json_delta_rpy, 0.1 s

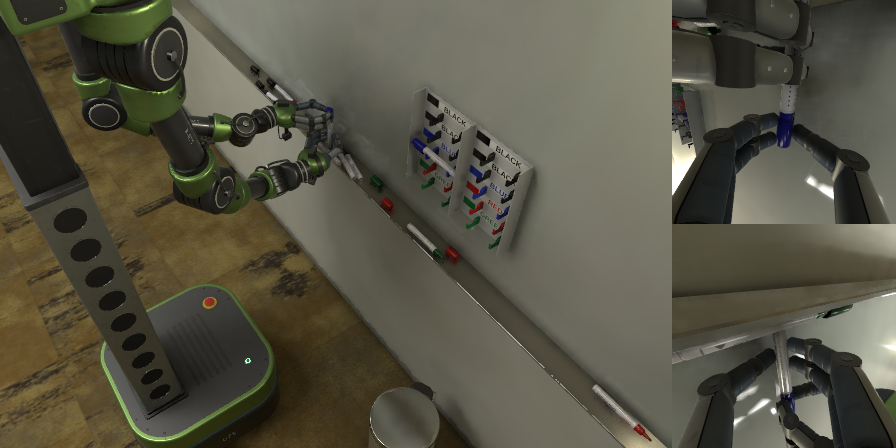R 587 26 50, 82 57 0, -57 82 1, 11, tips 0 -17 145, 12 11 146, -12 11 146. L 587 32 124, 82 -57 -2, 57 82 -1, 13, tips 0 16 145, 12 -14 146, -12 -15 145. Base. Camera -121 -1077 1153, 36 55 -75, 82 -57 -2

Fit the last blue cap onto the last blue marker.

{"right": {"grip": 0.00, "thumb": {"thumb_x": 0.0, "thumb_y": 5.3, "thumb_z": -2.4}, "index": {"index_x": 0.0, "index_y": -3.3, "index_z": -1.2}, "middle": {"middle_x": 0.0, "middle_y": -3.2, "middle_z": -1.2}}, "left": {"grip": 0.00, "thumb": {"thumb_x": 0.0, "thumb_y": 3.9, "thumb_z": 1.0}, "index": {"index_x": 0.0, "index_y": -2.5, "index_z": 1.0}, "middle": {"middle_x": 0.0, "middle_y": -2.4, "middle_z": 0.7}}}
